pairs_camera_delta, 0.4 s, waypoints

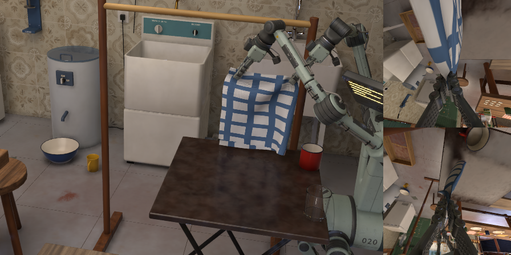R 381 -180 1790, -59 70 40, -16 38 -91, 4. L 176 -202 1812, -45 59 68, -17 68 -71, 4. Camera 1664, 6 -91 -42

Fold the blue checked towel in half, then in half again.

R: position x=+10 y=-24 z=+54 rotation rx=+1.5 ry=+0.1 rz=+1.0 grip=+1 | L: position x=+10 y=-22 z=+55 rotation rx=+3.5 ry=-0.8 rz=+1.0 grip=+2
